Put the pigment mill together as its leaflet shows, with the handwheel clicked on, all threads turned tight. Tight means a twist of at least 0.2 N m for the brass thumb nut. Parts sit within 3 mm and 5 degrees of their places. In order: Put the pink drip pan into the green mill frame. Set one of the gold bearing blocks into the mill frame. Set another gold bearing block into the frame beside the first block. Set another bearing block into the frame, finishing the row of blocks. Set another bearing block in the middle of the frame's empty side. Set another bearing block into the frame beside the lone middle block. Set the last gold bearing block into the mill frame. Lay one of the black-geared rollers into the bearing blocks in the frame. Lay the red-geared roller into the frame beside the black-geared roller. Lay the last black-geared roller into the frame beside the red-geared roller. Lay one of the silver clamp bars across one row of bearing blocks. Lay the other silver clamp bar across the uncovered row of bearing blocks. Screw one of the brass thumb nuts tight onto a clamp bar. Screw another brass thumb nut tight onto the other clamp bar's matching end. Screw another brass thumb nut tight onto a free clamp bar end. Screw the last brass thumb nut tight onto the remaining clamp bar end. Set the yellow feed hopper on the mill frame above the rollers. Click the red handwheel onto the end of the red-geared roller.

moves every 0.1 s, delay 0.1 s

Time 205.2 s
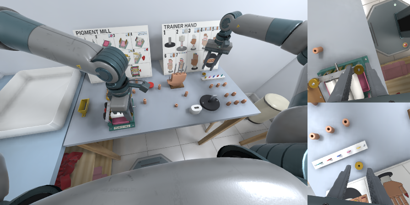C555 R591612397500600500406500535041e631538322 L473607304500600500522500402034e391517311

L499499499500422500500
L500499499500422500500
L500499499500422500500e505486497
L499499498500422500500
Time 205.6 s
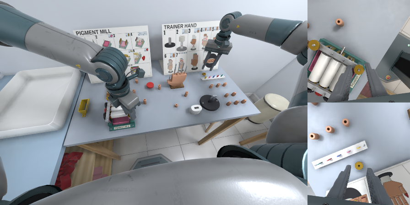C555 R591612397500600500406500535041e631538322 L473607304500600500587500451034e393512310

L499499498500421500500
L499499499500421500500e506485496
L499500499500421500500
L499500499500429500500
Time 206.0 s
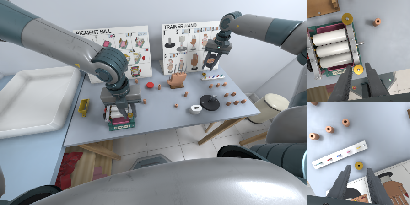C555 R591612397500600500406500535041e632538322 L473607304500600500595500532034e394508309

L499499499500450500500
L499499499500472500500
hold
hold
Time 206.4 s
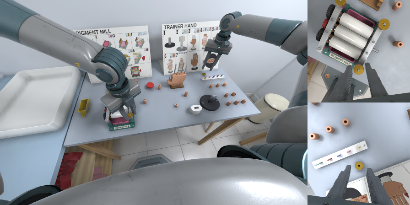C555 R591612397500600500406500535041e631538322 L473607304500600500566500575034e395505308

hold
hold
L500499499500524500466
L500499499500549500500e498509503
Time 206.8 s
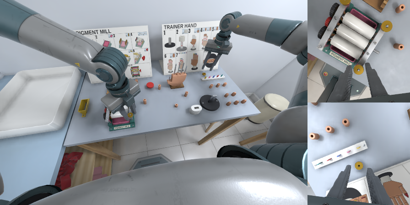C555 R591612397500600500406500535041e631538322 L473607304500600500565500576034e395506308

L500499499500569500500
L500499499501577500500
L500500499501580500500e495516504
L500500499501581500500
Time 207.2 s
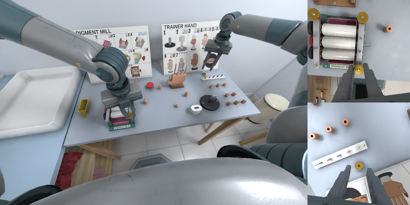C555 R591612397500600500406500535041e632538322 L473607304500600500598500519024e394510309

L500500499500581500500
L500500499500580500500e494516504
L500500499500579500500
L500500499500579499500e494513502
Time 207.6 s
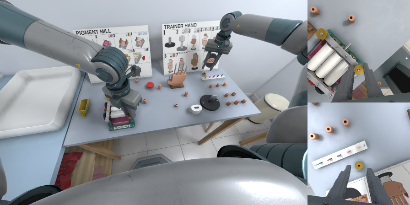C555 R591612397500600500406500535041e632538322 L473607304500600500579501438024e393514310

L500500499500579499500
L500500499500578500500
L499500499500578500500
L499500499500578500500e496515503
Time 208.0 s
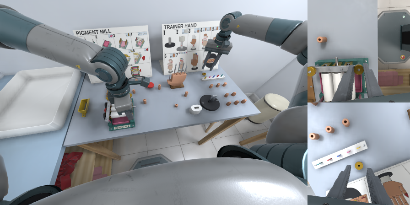C555 R591612397500600500406500535041e632538322 L473607304500600500497500400024e391518311

L499500499500579500500
L499500499500579500500
L499500499500579500500e498514503
L500500499500579500500
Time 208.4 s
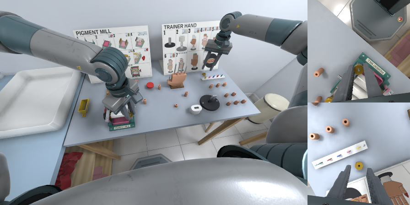C555 R591612397500600500406500535041e631538322 L473607304500600500431500427024e390523312

L500500499500572500500e499509502
L500500499500557500500
L500500499500542500500
L500500499500533500500
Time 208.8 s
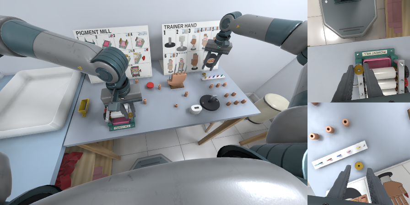C555 R591612397500600500406500535041e632538322 L473607304500600499400500491024e390525313

L500500499500529499500
L500500499500528499500
L500500499500532499500
L500500499501546500500e499507502
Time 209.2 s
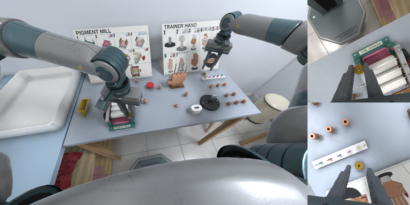C555 R591612397500600500406500535041e632538322 L473607304500600499403500522024e390527313

L500500499501561500500
L500500498500574500500e499510503
L499500498500574500500
L499499498500557500500
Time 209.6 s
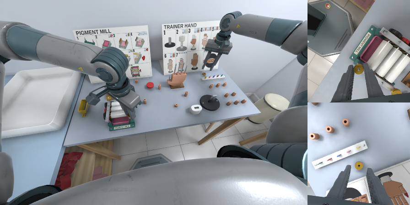C555 R591612397500600500406500535041e632538322 L473607304499600500434500576024e390530314

L499499498500537500500
L499499499500522500500
L500499499500515500500
L500499499500513500500e499501500
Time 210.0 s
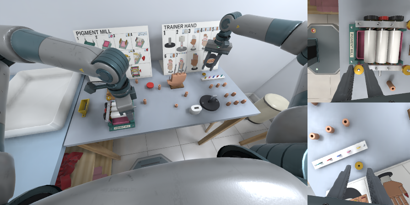C555 R591612397500600500406500535041e632538322 L473608304499600500471500596024e390532314

L500499499500512500500
L499499499500510500500
L499499499500508500500
hold
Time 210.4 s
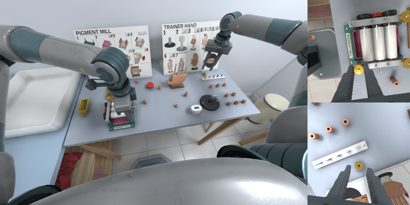C555 R591612397500600500406500535041e632538322 L473607304499600500483500598024e390531314

hold
hold
hold
L499499499501501499510
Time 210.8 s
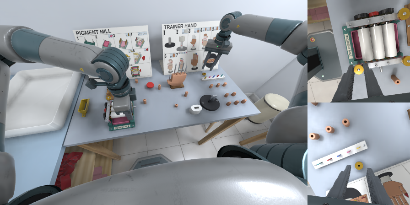C555 R591612397500600500406500535041e632538322 L473607304499600500486500599024e390531314

L500499499501497499500
L500499499501477499500
L500500498500453499500e499494498
L499500499500435499500
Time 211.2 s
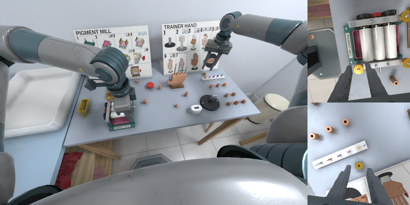C555 R591612397500600500406500535041e632538322 L473607304500600500468500595034e389531314

L499499499500426500500
L499499499500422500500e500488498
L499499498500421500500
L499499499500420500500
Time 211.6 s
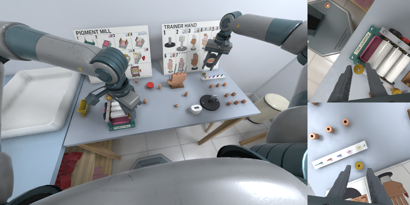C555 R591612397500600500406500535041e632538322 L473607304500600501409500542034e390527313

L499500498500420500500e502491499
L499500499500420500500
L500499499500420500500e502487498
L500499499500421500500
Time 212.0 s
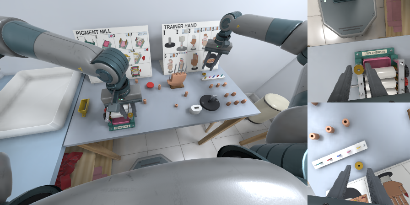C555 R591612397500600500406500535041e632538322 L473607304499600500409500459034e391524313

L499499499500421500500
L499499499500421500500e501489497
L499499499500420500500
L499499499500420500500
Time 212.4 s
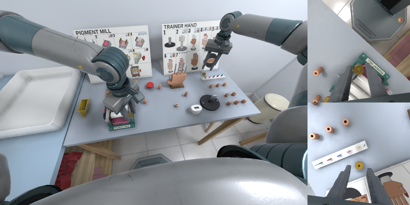C555 R591612397500600500406500535041e632538322 L473607304499600500470499405034e392520312

L500499498501420500500e501489498
L500499499501420500500e502487497
L499500498501424500500
L499500499500444500500
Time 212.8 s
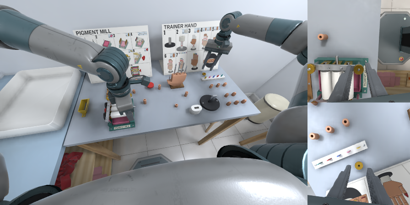C555 R591612397500600500406500535041e631538322 L473607304499600500552500414034e392516311

L499499499500467500500
hold
hold
hold
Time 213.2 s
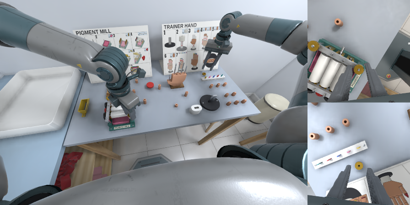C555 R591612397500600500406500535041e632538322 L473607304499600499574500433034e392515311

hold
L500500499501524499467e498503500
L500500499501547499500
L500500498501567499500
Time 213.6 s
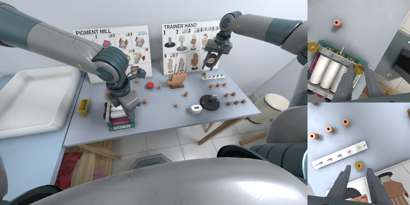C555 R591612397500600500406500535041e631538322 L473607304500600500561500421024e392515311

L499500498500575499500e495514502
L499500498500579499500
L499500499500580500500
L499500499500580500500e497514503
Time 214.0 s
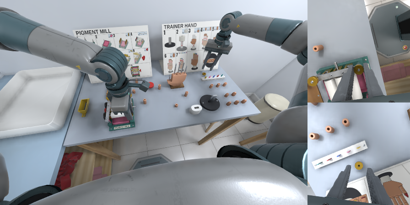C555 R591612397500600500406500535041e631538322 L473607304501600500485500401025e391519311

L499500499500580500500
L500499499500571500500
L500499499500558500500
L499499499500541500500e500505501
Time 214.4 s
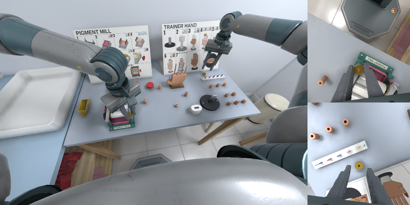C555 R591612397500600500406500535041e632538322 L473607304500600499420500440024e390523312

L500499499500526500500
L500500499500515500500
hold
hold
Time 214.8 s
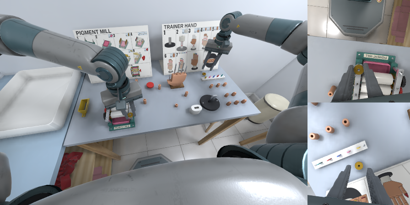C555 R591612397500600500406500535041e632538322 L473607304500600499409499459024e390524312

hold
hold
R499501499 L500499499501501499511
R499511499
